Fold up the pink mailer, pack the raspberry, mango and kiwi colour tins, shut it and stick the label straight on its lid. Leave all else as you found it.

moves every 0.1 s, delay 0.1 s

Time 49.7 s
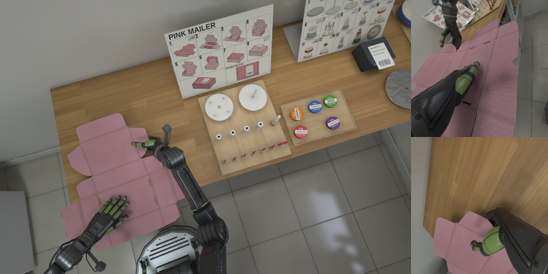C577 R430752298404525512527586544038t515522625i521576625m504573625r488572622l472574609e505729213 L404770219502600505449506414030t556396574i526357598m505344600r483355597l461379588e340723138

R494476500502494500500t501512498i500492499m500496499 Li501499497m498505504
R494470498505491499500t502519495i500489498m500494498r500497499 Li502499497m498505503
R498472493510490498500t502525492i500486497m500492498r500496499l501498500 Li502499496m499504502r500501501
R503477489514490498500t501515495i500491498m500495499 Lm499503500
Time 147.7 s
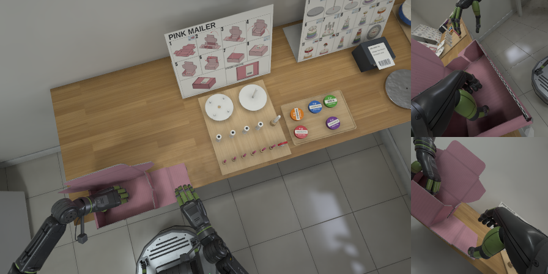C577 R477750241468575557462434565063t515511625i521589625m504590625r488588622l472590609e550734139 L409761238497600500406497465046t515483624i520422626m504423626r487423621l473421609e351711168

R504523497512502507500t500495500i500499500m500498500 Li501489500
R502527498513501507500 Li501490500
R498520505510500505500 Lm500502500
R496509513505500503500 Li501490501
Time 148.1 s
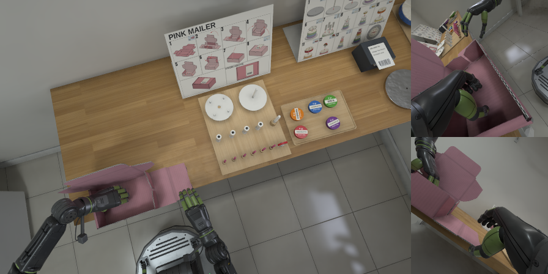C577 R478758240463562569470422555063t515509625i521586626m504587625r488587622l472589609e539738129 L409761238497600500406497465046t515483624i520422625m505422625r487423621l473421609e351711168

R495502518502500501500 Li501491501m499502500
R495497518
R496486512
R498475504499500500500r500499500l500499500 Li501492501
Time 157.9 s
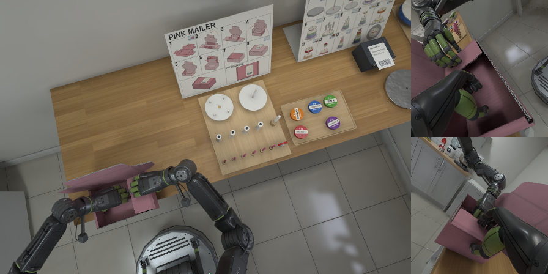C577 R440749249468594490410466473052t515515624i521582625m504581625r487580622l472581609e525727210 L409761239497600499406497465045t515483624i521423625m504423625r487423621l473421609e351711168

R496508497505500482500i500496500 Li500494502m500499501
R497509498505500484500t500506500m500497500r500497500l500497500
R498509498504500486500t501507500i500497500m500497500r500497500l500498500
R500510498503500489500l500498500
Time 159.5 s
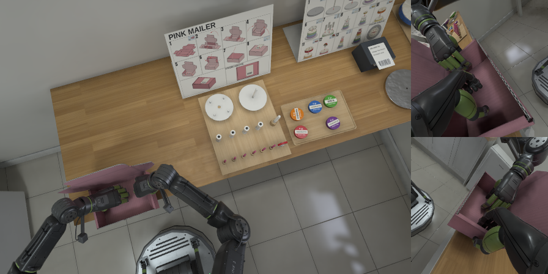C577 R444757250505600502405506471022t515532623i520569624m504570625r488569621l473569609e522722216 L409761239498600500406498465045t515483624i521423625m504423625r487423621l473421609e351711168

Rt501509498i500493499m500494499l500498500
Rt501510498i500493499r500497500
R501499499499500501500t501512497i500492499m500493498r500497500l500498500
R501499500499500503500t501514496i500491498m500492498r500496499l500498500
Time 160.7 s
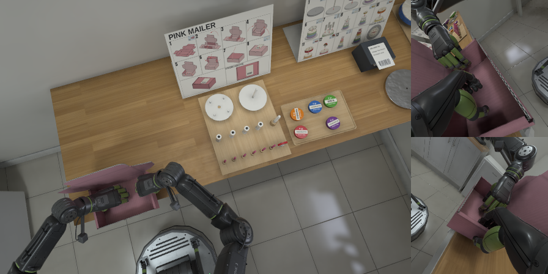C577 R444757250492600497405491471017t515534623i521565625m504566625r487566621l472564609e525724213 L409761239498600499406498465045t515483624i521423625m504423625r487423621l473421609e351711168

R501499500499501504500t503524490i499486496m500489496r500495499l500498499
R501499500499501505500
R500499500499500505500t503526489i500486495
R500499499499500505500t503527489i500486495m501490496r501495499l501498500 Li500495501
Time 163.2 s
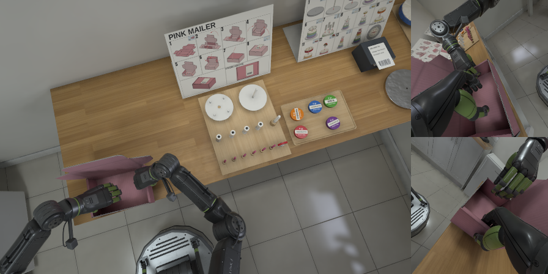C577 R441757258498600499406498467003t516540622i520559624m504558624r488558620l473559608e517721219 L410736240499600502412500453046t515483624i521423625m504423625r487423621l473421609e345701170

R497501507 L510489496506487494500
R499501502501499499500 L511491496506486494500
R501501500 L511492496506485494500
L511493496506485494500
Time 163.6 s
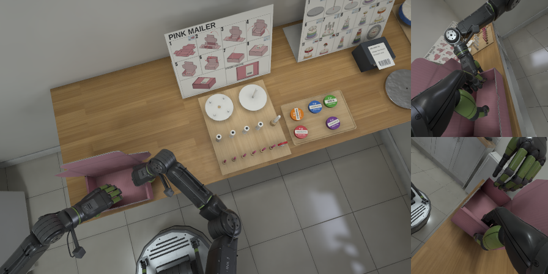C577 R441757260500600500406500465003t516540623i520559624m504558624r488558620l473559608e514719220 L415732239506599512424512436045t515483624i521423625m504423625r487423621l473421609e343704165

L512494495506485494500
L513493495506485494500
L513493495506485494500
L513494496506486494500
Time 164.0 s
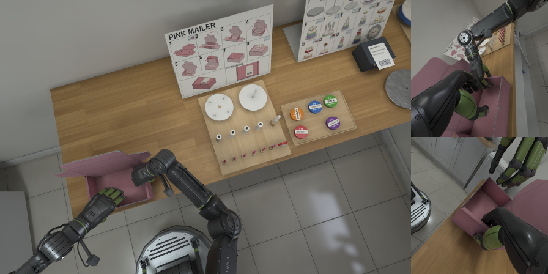C577 R441757260500600500406500465003t516540623i520559624m504558624r488558620l473559608e514719220 L420729238510597523443525422045t515483624i521423625m504423625r487423621l473421609e344709162

L512494496507486494500
Rt501530484 L512493496507485494500
L513493496506485494500e516518500
L512494496506486495500e516516501
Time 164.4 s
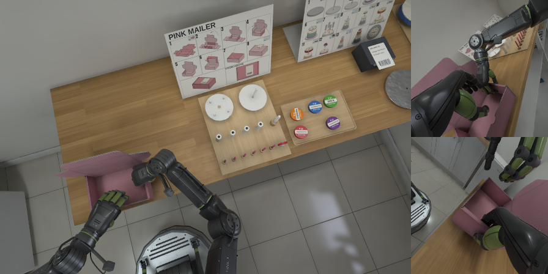C577 R441757260500600500406500465003t516540623i520559624m504558624r488558620l473559608e514719220 L425727237513593534462536415045t515483624i521423625m504423625r487423621l473421609e348716161

L507496497504492497500
hold
hold
L499500500500500500500
hold
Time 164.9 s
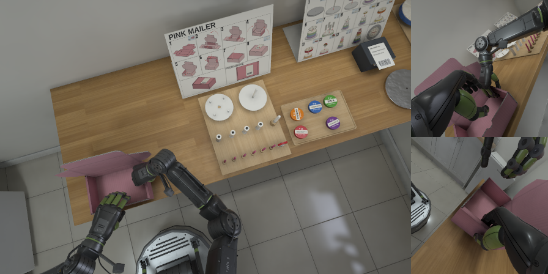C577 R441757260500600500406500465003t516540623i520559624m504558624r488558620l473559608e514719220 L427726237513591539472541413045t515483624i521423625m504423625r487423621l473421609e352720161

hold
L499500499
hold
hold
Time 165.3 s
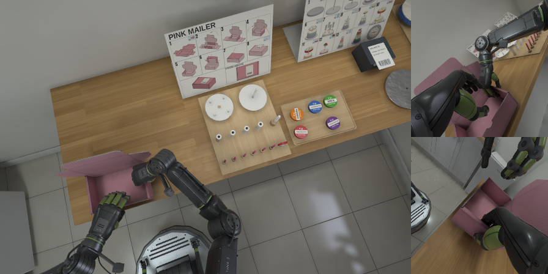C577 R441757260500600500406500465003t516540623i520559624m504558624r488558620l473559608e514719220 L427726237513591539472541413045t515483624i521423625m504423625r487423621l473421609e352720161

hold
Lt506497501i501495500m500499500
Lt531482498i502476498m500488502r500494501l499499500
Lt550460485i503455489m500465502r499475500l497491499
Rt500529484r500498499 Lt545442467i504450479m500437485r497453491l493479494
Lt515436456i503466480m501445479r496450483l491469485
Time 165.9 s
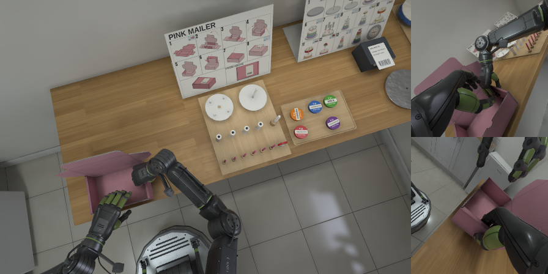C577 R441757260500600500406500465003t516540623i520559624m504558624r488558620l473559608e514719220 L427726237513591539472541413049t548466622i523397623m504406628r487413623l471418609e352720161

Lt489450463i502483486m501470482r497467483l492471482
Lt487475481i501492492m500490491r499486489l495482486
Lt492493495i499499500m500496496r500493493l498492493
Lt498508507i493523518m499523514r500506504
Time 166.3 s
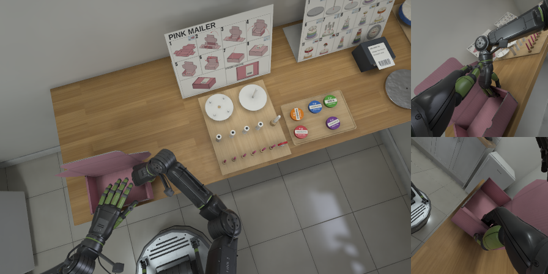C577 R441757260500600500406500465003t516540623i520559624m504558624r487557620l473559608e514719220 L427726237513591539472541413027t560398575i526360601m504352607r483362604l461382590e352720161

Lt493523513i490557528m499570516r502547518l502523513
Lt482536512i493574520m501597482r505589497l511564509
Lt470543500i499564504m503572453r507583459l515575479
Lt474534493m502531459r506545450l511550458
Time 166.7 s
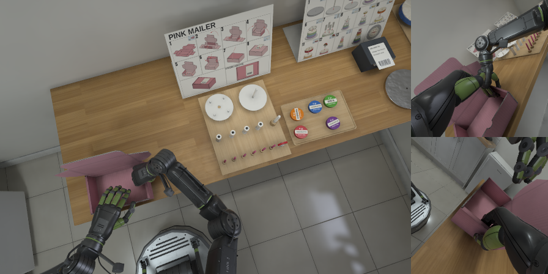C577 R441757260500600500406500465003t516540623i520559624m504558624r487557620l473559608e514719220 L427726237513591539472541413000t545427589i516427629m505442608r486436612l469429602e352720161

Lt482522495i501516496l508516468
Lt493508498i500504499m500501493
Lt496503498i500502500r500500495l501500495
L505502505t498502498i500501500
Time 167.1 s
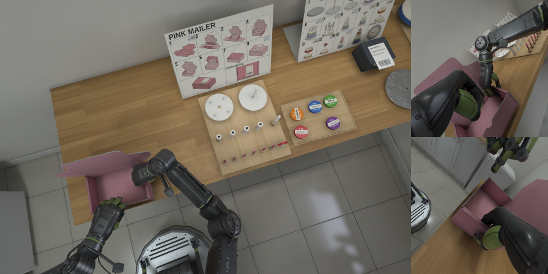C577 R441757260500600500406500465003t516540623i520559624m504558624r487557620l473559608e514719220 L427726237513591539472541413000t523454582i517451625m506456576r490460569l478462563e352720161

L514508513500501500500
L520512518500502500500
L522512519500502500500
Rt499529485 L519512516
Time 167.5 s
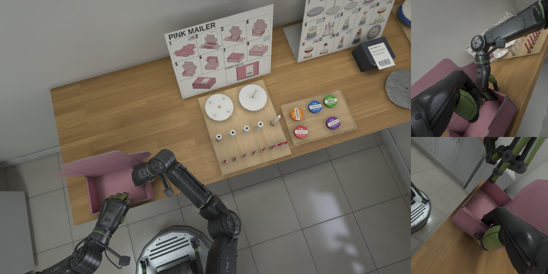C577 R441757260500600500406500465003t515540623i520559624m504558624r487557620l473559608e514719220 L433730243513591538470541413000t521456581i517452625m506456574r490460566l478461560e359722166

L514513512501501500500
L508515507
L503516502
L500512499
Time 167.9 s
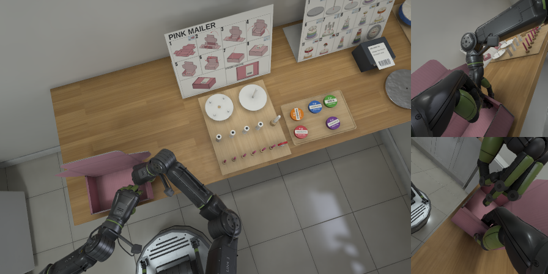C577 R441757260500600500406500465003t515540623i520559624m504558624r487557620l473559608e514719220 L438736248514591538469541414000t521456581i517452625m506456574r490460566l478461560e363724167

hold
L500500499
L500499499
hold
hold
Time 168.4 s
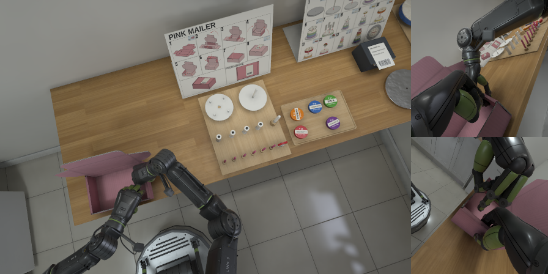C577 R441757260500600500406500465003t515540623i520559624m504558624r487557620l473559608e514719220 L438739248514591539469541414000t521456581i517452625m506456574r490460566l478461560e363726166

hold
L500498499
hold
L500498499
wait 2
L501501499
L502503500
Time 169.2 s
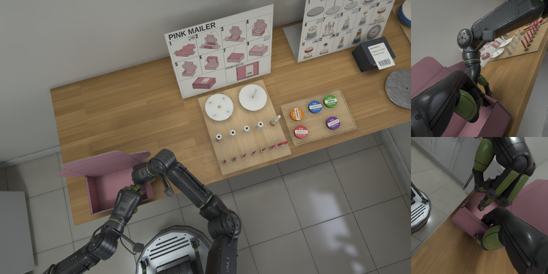C577 R441757260500600500406500465003t515540623i520559624m504558624r487557620l473559608e514719220 L438739248514591539469541414000t521456581i517452625m506456574r490460566l478461560e363726166

L502505500500501500500
L502507499
L501509499
L500510499
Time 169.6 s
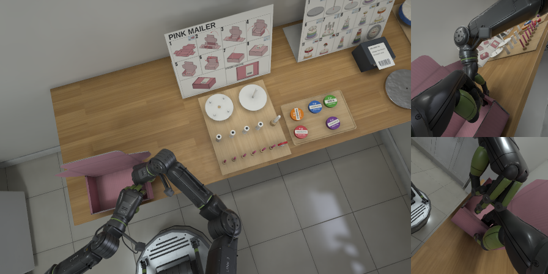C577 R441757260500600500406500465003t515540623i520559624m504558624r487557620l473559608e514719220 L439743248514591539469541414000t521456581i517452625m506456574r490460566l478461560e364727165

L499511499e499502497
L499512499
R500501499500500500500 L499515500m501500500
L498518500
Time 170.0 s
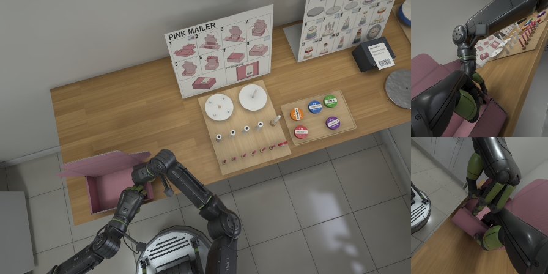C577 R441757260500600500406500465003t515540623i520559624m504558624r487558620l473559608e514719220 L440744248515590541469543415000t521456581i517452625m506456574r490460566l478461560e364728164

L498518500r499500500
hold
hold
R500501499t497523489i500488496m501492497
R500503499t495516493i501492498m501494498r500499500l500501501 Lr501500500
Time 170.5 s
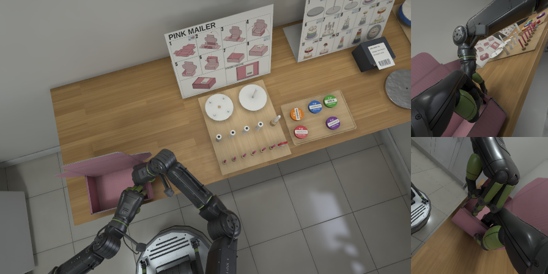C577 R441757260500600500406500465003t515540623i520559624m504558624r487558620l473559608e514719220 L440744248515590541469544416000t521456581i517451625m507456574r490460566l478461560e364728163

Rt495511495i501494498m501495498r501500500 Li500502499m499500500
R500504499t496508497i501496499m501496499
Rt497507498i500497499
R500504500t498506498m500497499r499501500l500499500
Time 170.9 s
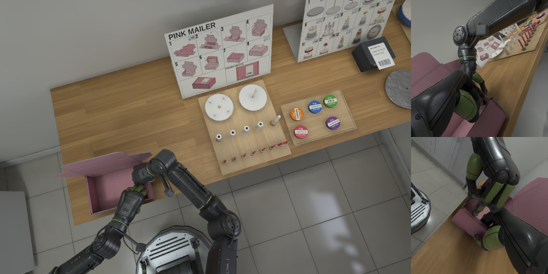C577 R441757260500600500406500465005t514539623i521560625m504558624r488558620l473560609e514719220 L440744248516590541469544416000t521456581i517451625m506456574r490460566l478461560e364728163

Rt499505498r499502501
Ri500498499m500498499r500503501 Li501504499
Rt500504499i500498500r500502501
L497519501
Ri500498500 L496520500
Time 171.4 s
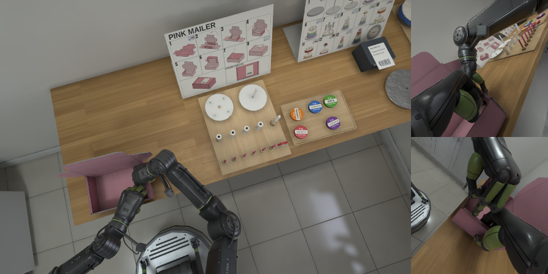C577 R441758260500600500406500465006t513538623i521560625m504558624r488561621l473559609e514719220 L440744248516590541469544416000t521456581i517451625m506456574r490460566l478461560e364728163

Rt500504499 L495521500
L495522500i500504498
Li500505498
Rt501504499
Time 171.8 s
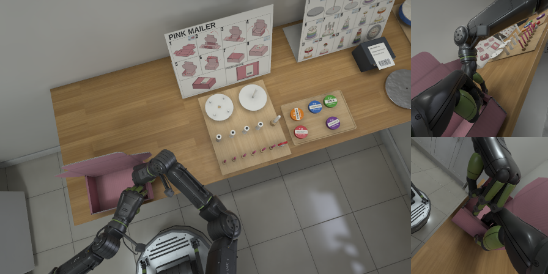C577 R441758260500600500406500465006t513538623i521560625m504558624r488561621l473559609e514719220 L439744248516589542469545416000t521456581i517450625m506456574r490460566l478461560e364728163

Li501509497
Rt502504499
Li501506498
Li501506498
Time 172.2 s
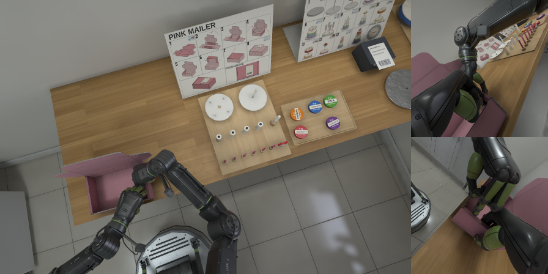C577 R441758260500600500406500465006t513538623i521560625m504559624r488561621l473559609e514719220 L439744248516589542469545416000t521456581i517451625m506456574r490460566l478461560e364729163

hold
L497519501
L497508501
L496495501
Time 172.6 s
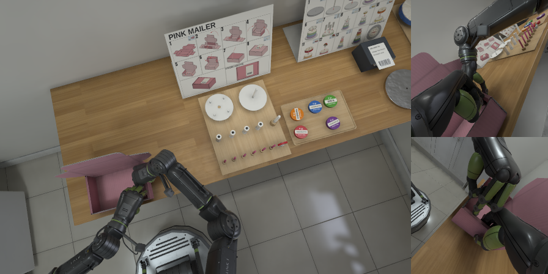C577 R441758260500600500406500465006t514538623i521560625m504559624r488561621l473559609e514719220 L439744248516590541469544416000t521456581i517451625m506456574r490460566l478461560e364728163

L492484500i501506498
L486476497i500502499
L471481491i500499500
L456489489e462485481
